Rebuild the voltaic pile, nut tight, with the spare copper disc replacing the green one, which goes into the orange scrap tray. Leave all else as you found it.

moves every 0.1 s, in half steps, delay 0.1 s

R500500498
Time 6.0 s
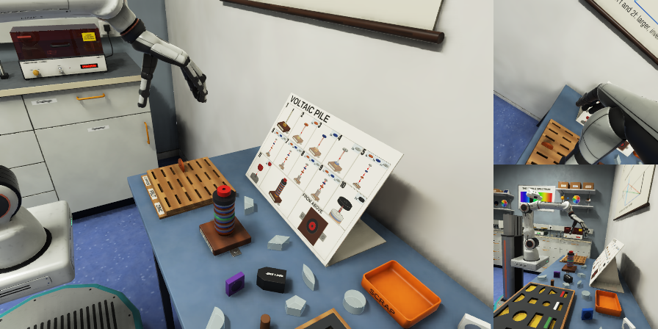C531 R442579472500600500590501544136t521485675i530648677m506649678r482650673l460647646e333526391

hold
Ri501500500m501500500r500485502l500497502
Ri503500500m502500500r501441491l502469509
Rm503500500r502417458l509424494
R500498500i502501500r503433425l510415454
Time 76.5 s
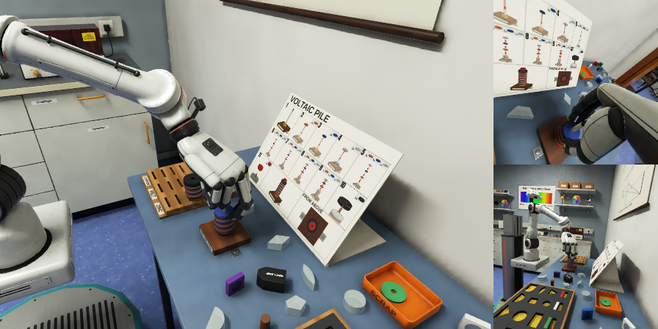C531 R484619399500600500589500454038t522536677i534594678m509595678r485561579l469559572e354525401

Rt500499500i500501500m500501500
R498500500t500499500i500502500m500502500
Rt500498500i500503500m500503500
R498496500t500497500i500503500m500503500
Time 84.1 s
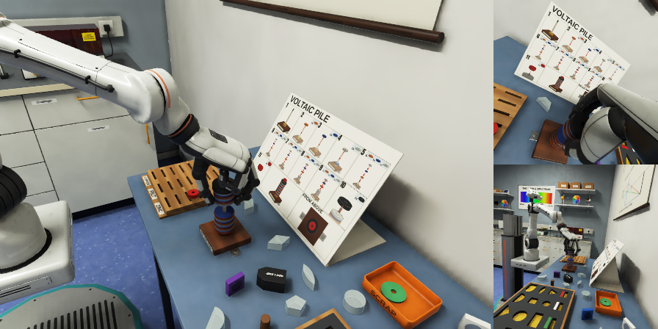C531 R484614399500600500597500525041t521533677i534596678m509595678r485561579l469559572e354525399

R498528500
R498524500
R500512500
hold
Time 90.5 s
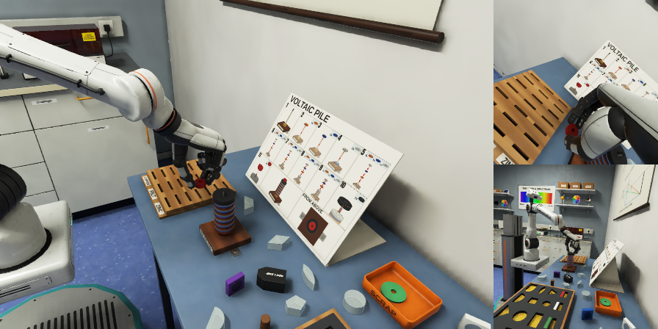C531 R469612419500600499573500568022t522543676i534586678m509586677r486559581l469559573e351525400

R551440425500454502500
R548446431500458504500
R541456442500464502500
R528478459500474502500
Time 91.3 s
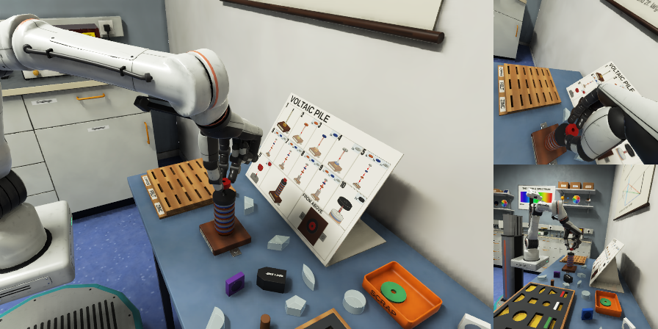C531 R484599399500600500536500593022t522543676i534587678m508586677r486560580l469559572e377531392

hold
hold
hold
R498504502
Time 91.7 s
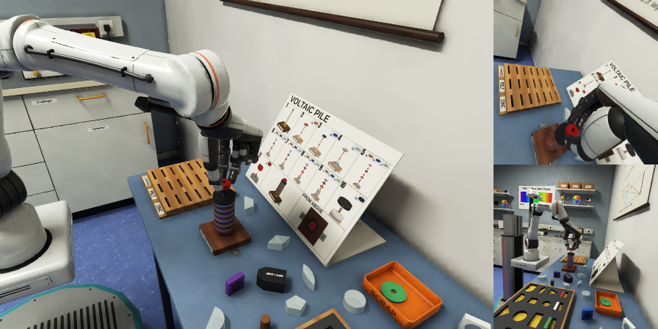C531 R484599399500600500536500593022t522543676i534587678m508586677r486560580l469559572e377531392

R498508502
R498512502
R498512500
R498512500
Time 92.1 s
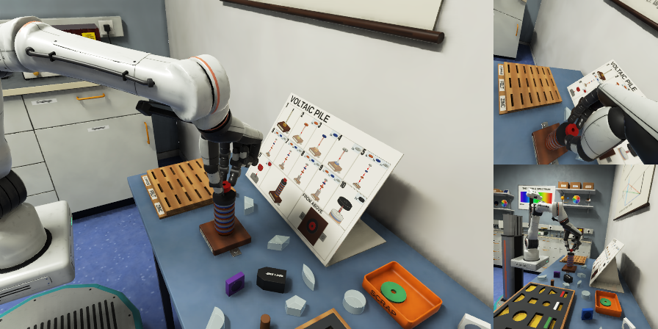C531 R484602399500600500536500593022t522543676i534587678m508586677r486560580l469559572e377531392

R498510500
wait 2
Rt501507498i499496499m500497499
Rt500499500i500499500m500499500
Ri500501500m500501500
Rt500499500i500502500m500502500
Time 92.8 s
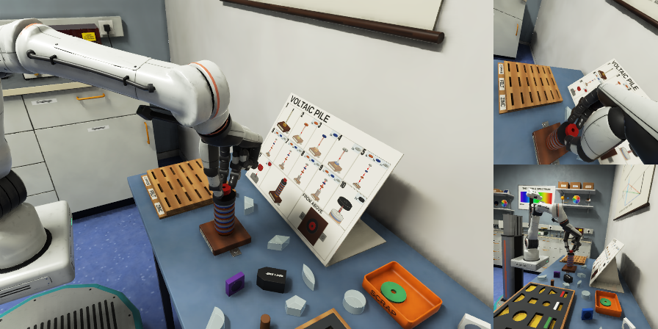C531 R484603399500600500536500593025t522541676i534588678m508587677r486560580l469559572e377531392

Rt500499500i500503500m500503500
Rt500498500i500503500m500503500
Rt500494500i500508500m500508500r500500504l501498504
Rt500495500r500498505l500498504
Rt500498500r500496506l501497508
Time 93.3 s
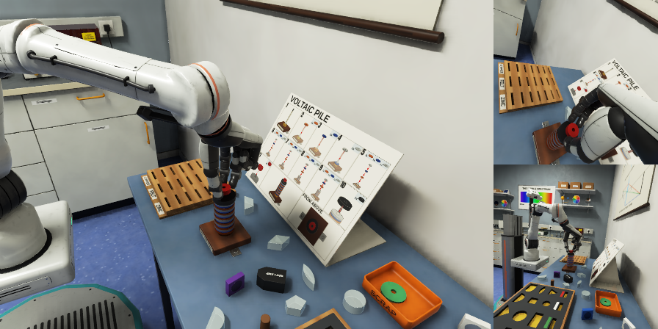C531 R484603399500600500536500593036t521537676i534595678m508594677r486560582l469558574e377531392

Rr500498507l500499505
R493500513m501501500r500499506l500500504
R485502536r500501505l501500502
R485500552r500500503l501500502
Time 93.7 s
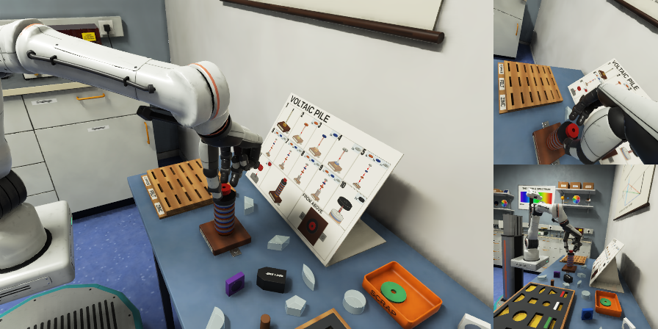C531 R483604401499600500536500593040t521536676i534597678m509597677r486557590l469556581e376530393

R497498555r500500503l501500502
R520498544l500500502
R543498528t498507499
R550500501t496506499l500499501
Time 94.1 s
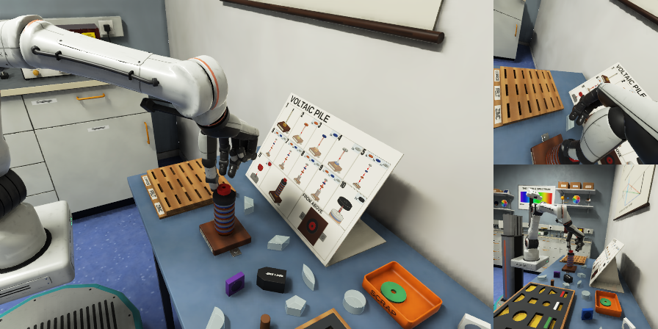C531 R484604411499600499536501593042t527534677i534597678m509597677r486557594l470556584e378531395

R544500472t492502500
R522500454t493498500
R497502446t495494501
R474502456t498492501
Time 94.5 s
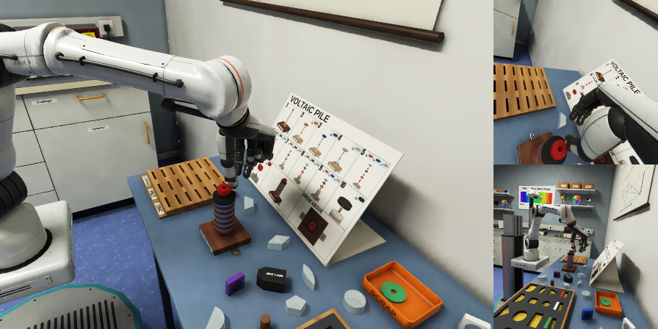C531 R492604406499600500536500593031t519544675i534597678m509597677r486557594l469555584e384534393

R458500476t501490502
R454500500t505491502
R458498522t507496501
R473498537t508501501
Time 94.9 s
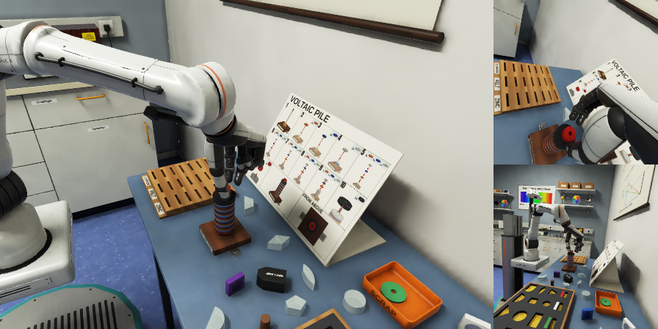C531 R484604402500600500536500593046t515530677i534597678m509597677r486557594l469555584e376530394

R495498549t507505500
R518498544t505508499
R539498529t501510498
R548498502t497509498
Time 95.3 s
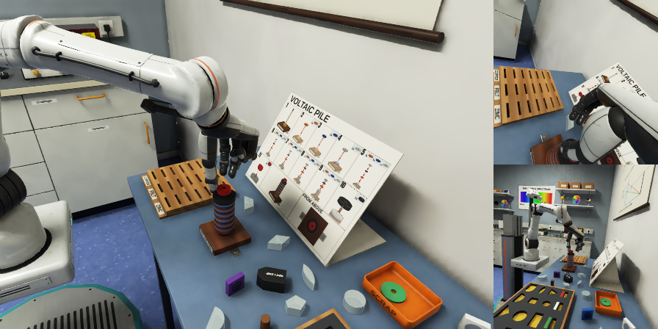C531 R484604411499600500536501593044t528531677i534597678m509597677r486557594l469555584e378531395

R546500472t493505499
R524502454t492500500
R497502448t493495501
R472502456t496491502
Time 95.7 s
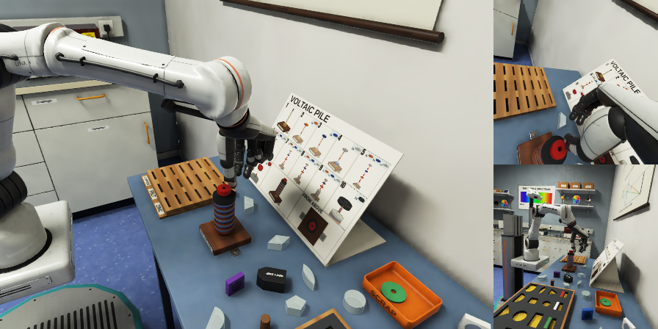C531 R492604407499600500536500593030t521546674i534597678m509597677r486557594l469555584e384534393

R455500474t500488503
R454500498t506488503
R458500522t509494502
R473500539t509499501
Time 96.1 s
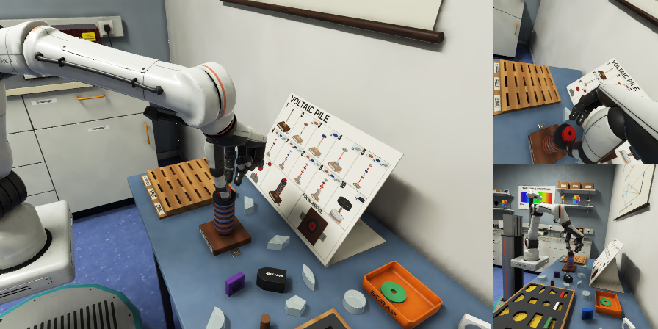C531 R484604402500600500536500593045t516530677i534597678m509597677r486557594l469555584e376530394

R493498549t507504500
R518498543t504507499
R541498526t501509498
R548500500t498509498
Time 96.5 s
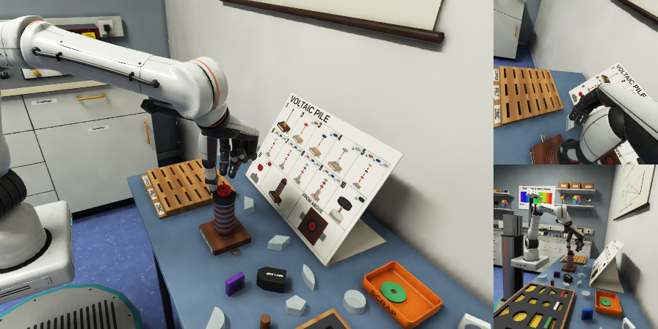C531 R485604411499600500536501593046t528530678i534597678m509597677r486557594l469555584e378531395

R544500472t492505499
R524500454t491500500
R497502446t492495501
R472502456t495491502
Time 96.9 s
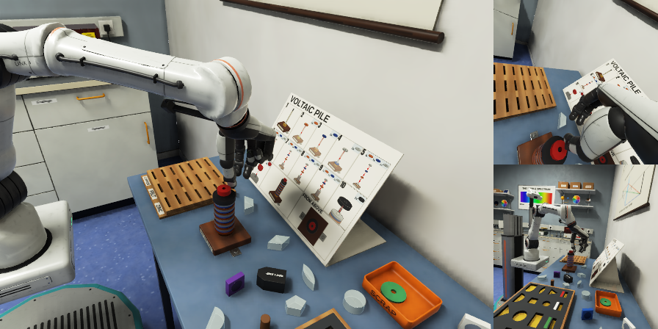C531 R492604406499600500536500593030t521546674i534597678m509597677r486557594l469555584e384534393

R455500474t500488503
R452500498t505488503
R458500522t508494501
R473500539t508499500
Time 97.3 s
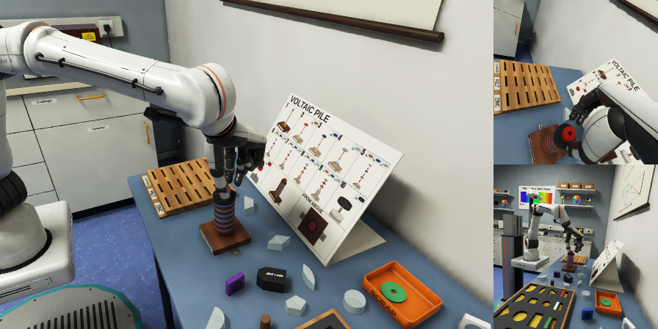C531 R484605402500600500536500593046t515530677i534597678m509597677r486557594l469555584e376530394

R492498547t507504500
R518498543t505508499
R541498528t502510499
R548500502t498510499
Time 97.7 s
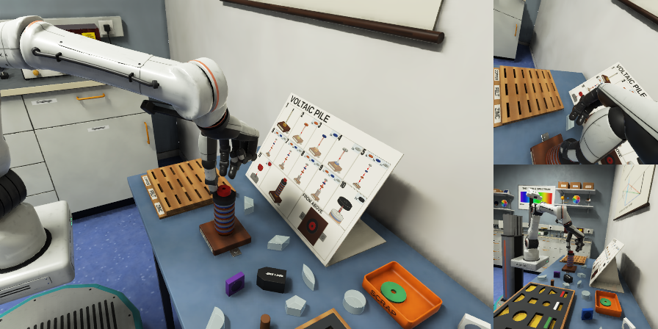C531 R484605411499600500536501593046t528530677i534597678m509597677r486557594l469555584e378531395

R544500472t493506499
R524500452t491501500
R497502446t492495500
R472502456t495491502
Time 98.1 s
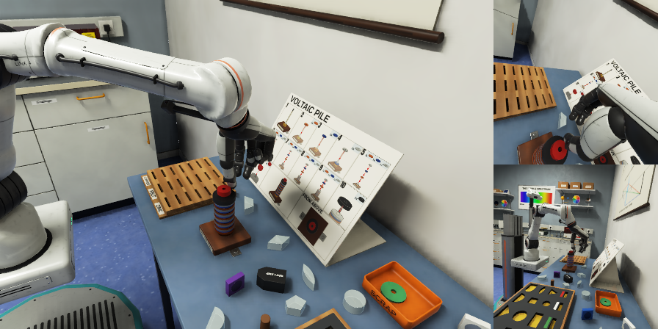C531 R492605406499600500536500593030t521546675i534597678m509597677r486557594l469555584e384534393

R455500472t500488502
R456498482t505488503
R470492485t508493501
R487490485t506497501
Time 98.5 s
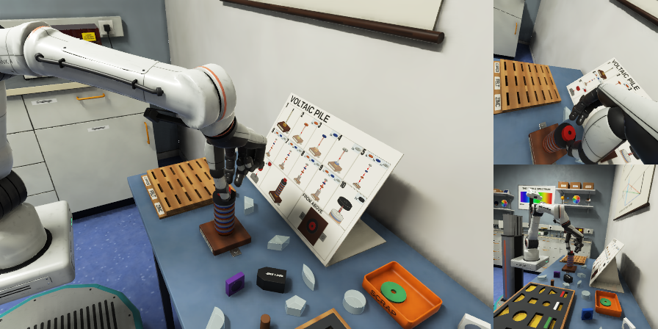C531 R485605400500600500536500593043t518533677i534597678m509597677r486557594l469555584e377531392

Rt502502500
Rt501504500
hold
hold
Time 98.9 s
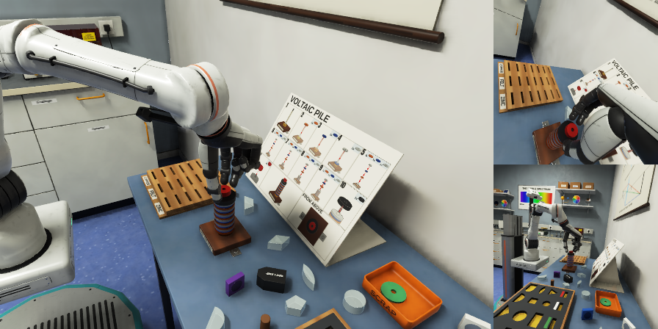C531 R484604399500600500536500593042t522534677i534597678m509597677r486557594l469555584e377531392

R498502500t500507500i500495500m500496501
R498504500
Rt500506500i500495500m500495500
R498500500t500505500i500495500m500494500
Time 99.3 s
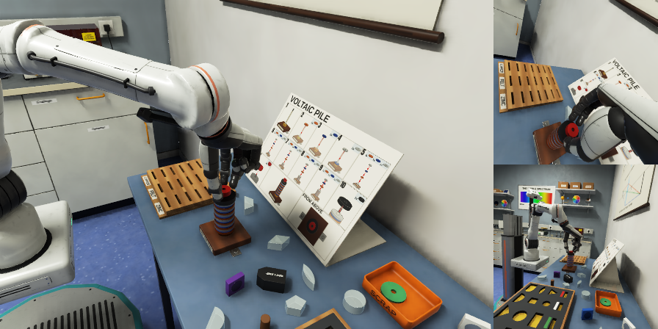C531 R484604399500600500536500593031t522541677i534593678m509594678r486557594l469555584e378531392

Rt499505500i500495500m500494500
Rt499501500i500495500m500494500
Ri500494500m500500499
Rt500508498i500498499m499496498
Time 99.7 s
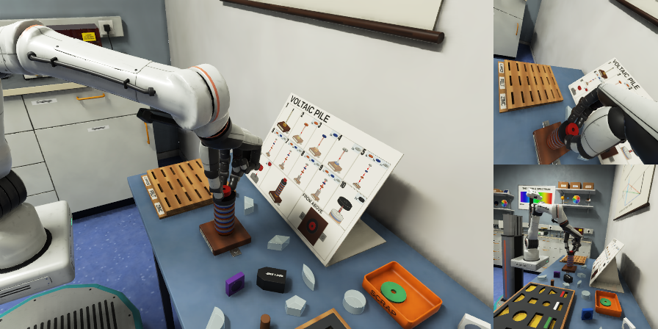C531 R484604399500600500536500593024t521543678i534588678m509589679r486557594l469555584e378531392

Rt501518495i499495498m499492497r500500496l501501497
Rt502522493i498493497m499490496l501501496
Rt502520494r500500496
R500498500500502500500r500500496l501501497
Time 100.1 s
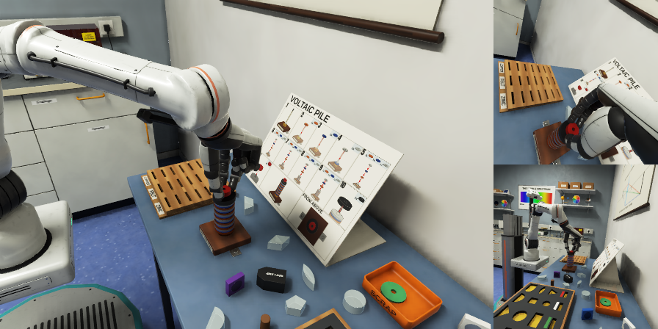C531 R484605399500600500536500593021t522545677i533587678m508589678r486557590l470556581e378531392

R500498500500522500500t501518495r500500496l501501497
R498498500500546500500t501520494i499491497m500490496r500500496l501501497
R498498500500562498500t501522493i499490497m500489496r500501496l500501497
R498498500498572498500t502525492i498489496m500488495r500501496l500501497
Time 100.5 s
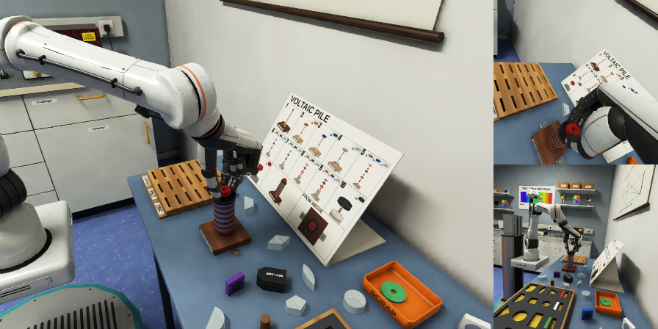C531 R484605399498600500562501578021t521545677i534587678m509588678r486557585l470558576e369528395

R498498500498570498500t502526491i498489496r499501496l500501497
R498496500498562496500r499501497l500501497
R498496500498558496500t503525492r499502498
R500496500498556496500
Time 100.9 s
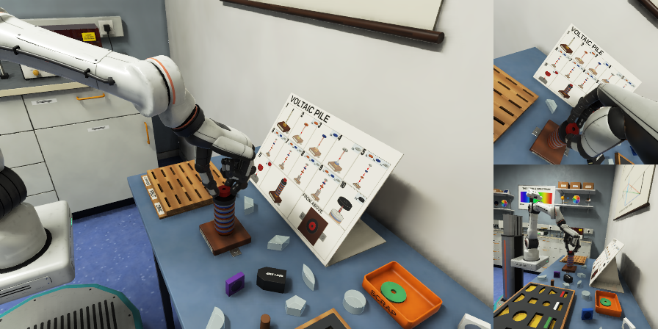C531 R484605399498600500592501539020t521546676i534587677m509588678r486559581l469559573e356525399

R500496500498552498500r500502499l500500499
R500498500498548498500
R500498500498548498500
R500496500498550498500
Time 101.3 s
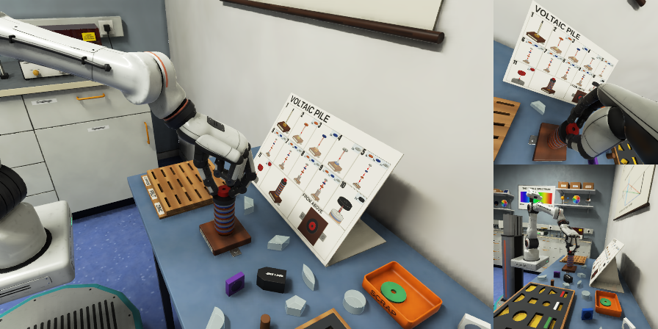C531 R484605399499600500600501501020t519546676i535586677m509588678r486560580l469559572e349525400

R500496500498548500500
R500496498498550500500t507522493i497490497m500488496r499501499
R500496498498550500500t509525492i497489497m499487495
R500496498498552500500m499486495
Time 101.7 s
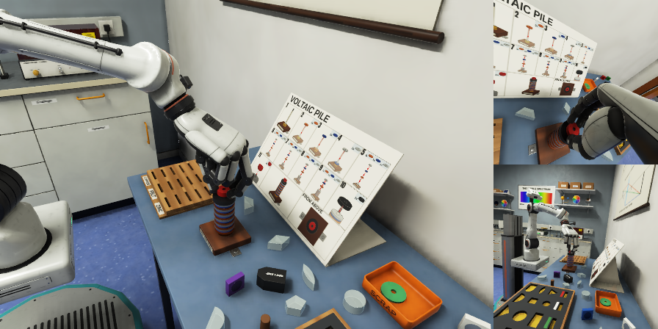C531 R484605400499600500593500464020t517546676i535586677m509589678r485561579l469559572e349525401

R500496496498552500500t510525492
R499496494498534500500t512525492
Rt515525492
R498496496500504502500
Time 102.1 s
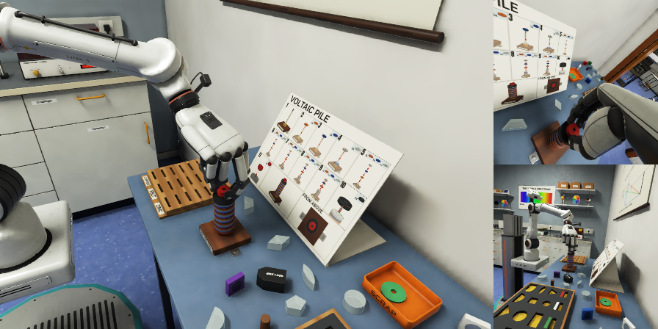C531 R484605399500600499582499443019t515546676i535586678m509588678r485561579l469559572e352525401

Rt516526492i497488496m499488495
Rt512520494i497491497m499491496
R498498498t504507499i499497499m500497499
R498500498t500499500i500501500m500501500
Rt500499500
Rt500499500i500501500m500502500
Rt500498500i500502500m500502500
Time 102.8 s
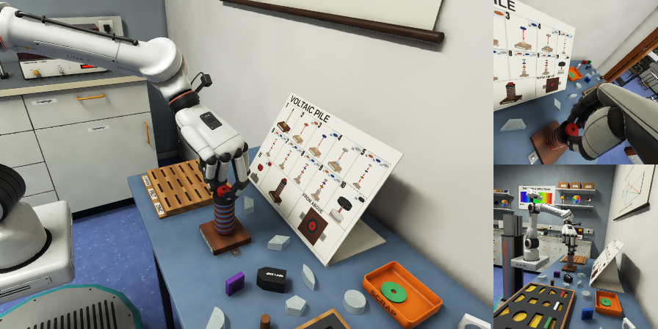C531 R484605399500600499582500443024t514544676i535588678m509589678r485561579l469559572e352525401

Rt502494500i500505500m500505500r500499502l500499502
Rt504489500i500512500m500510500r500500505
R500496500t505486500i499515500m500514500r500498505l501497507
R500476500t504485500i499516500m500516500r500497509l501499504
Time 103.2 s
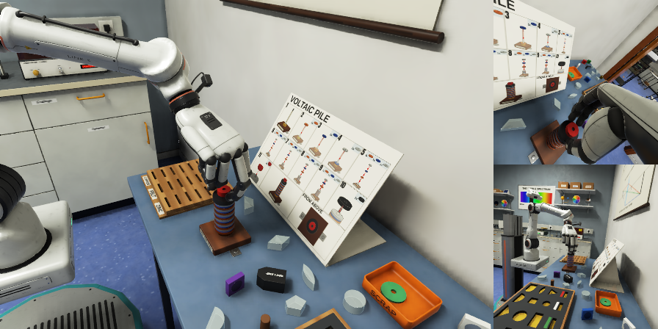C531 R484605399499600499582500442046t518533677i534600678m509600678r485560584l468557575e353525401

R498454498500498500500t502484500i499516500m500517500l501498507
R489434495500492500500t501488500i500512500r500501505l501499506
R481422492500486500500t501493500r500500503l501499505
R473424486500476500500r500500502
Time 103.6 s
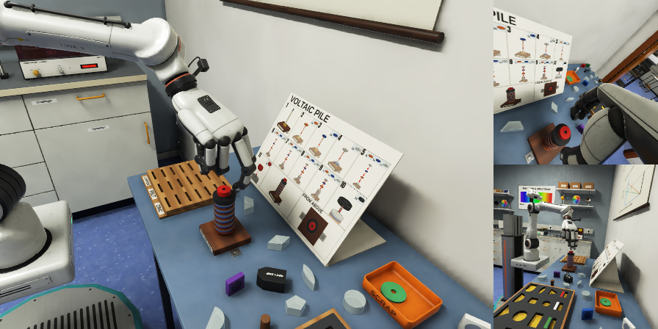C531 R482591398500600499585500447079t521517677i534617678m509617678r486558592l469555583e348525401

R464430481500468500500r500499502l501500501
R460434478500464500500
R460438478500464500500
R468450481502470502500
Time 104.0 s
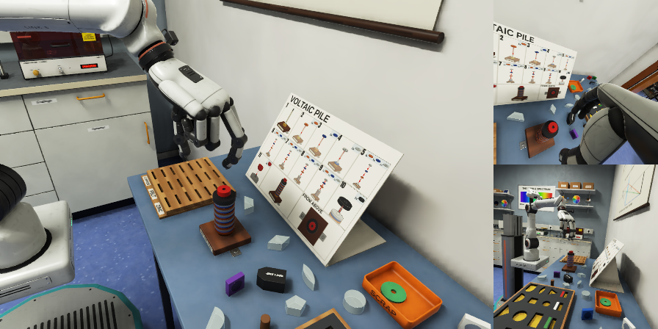C531 R474577394500600499596499472080t521516677i534617678m509617678r486557594l470555584e338525401

R477462486502478502500
R487480491500488502500
hold
hold
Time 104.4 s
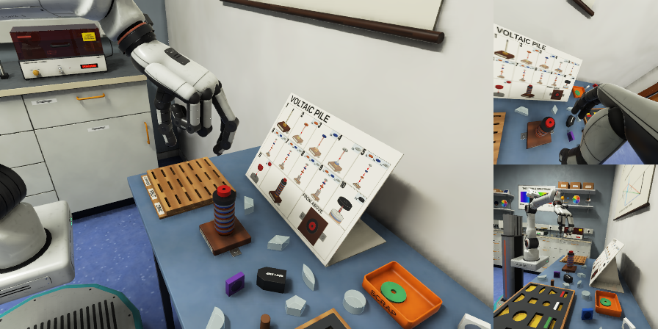C531 R471572392500600500598500482080t521516677i534617678m509617678r486557594l470555584e336525401

R498500500500500500500
R498500500
hold
hold
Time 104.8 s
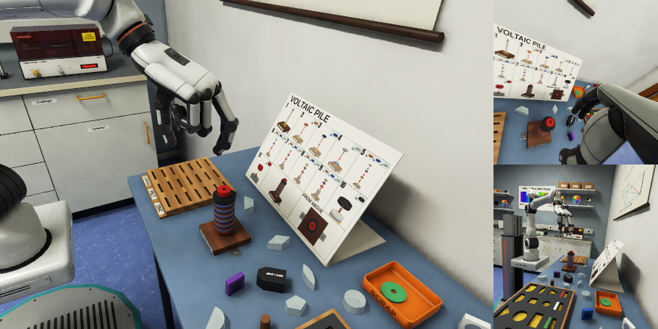C531 R471572392500600500598500482080t521516677i534617678m509617678r486557594l470555584e336525401

hold
hold
hold
hold
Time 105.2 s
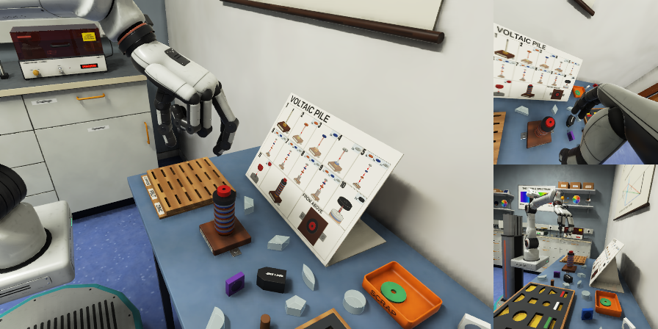C531 R471572392500600500598500482080t521516677i534617678m509617678r486557594l470555584e336525401

hold
hold
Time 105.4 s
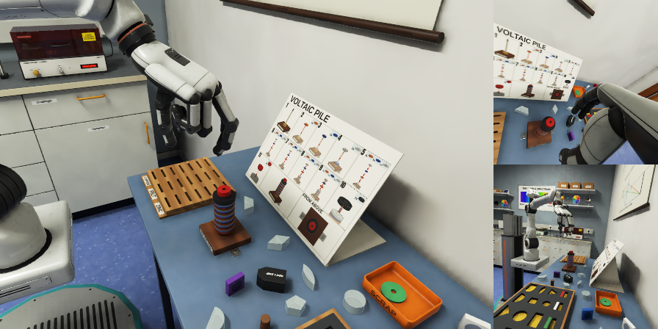C531 R471572392500600500598500482080t521516677i534617678m509617678r486557594l470555584e336525401

hold
hold
hold
hold
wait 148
done
